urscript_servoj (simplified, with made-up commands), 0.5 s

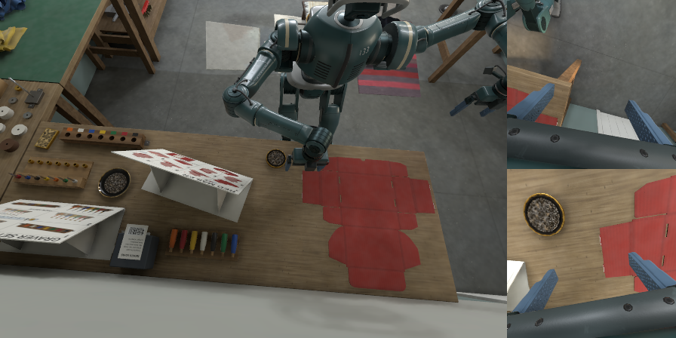R joints 92 34 -83 93 -88 98 -121, 487 -140 124, 0 0 -100, 0 100 0, 110. L joints 45 114 -37 111 110 -94 5, 278 509 192, 0 0 -100, 0 100 0, 110. Torso joints 304. Base. Camera 810 -344 906, -37 2 -93, 0 100 2
right: servoj([1.6043, 0.5908, -1.4506, 1.6216, -1.5360, 1.7077, -2.1066])
right: rq_move(0)
left: servoj([0.7863, 1.9948, -0.6390, 1.9295, 1.9145, -1.6415, 0.0901])
left: rq_move(0)
set_torso([0.304])
set_base([0.000, 0.000, 0.0000])

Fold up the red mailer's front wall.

right: servoj([1.6043, 0.5915, -1.4504, 1.6225, -1.5359, 1.7077, -2.1064])
left: servoj([0.7871, 1.9957, -0.6393, 1.9306, 1.9149, -1.6410, 0.0904])
set_base([0.026, 0.071, -0.0264])
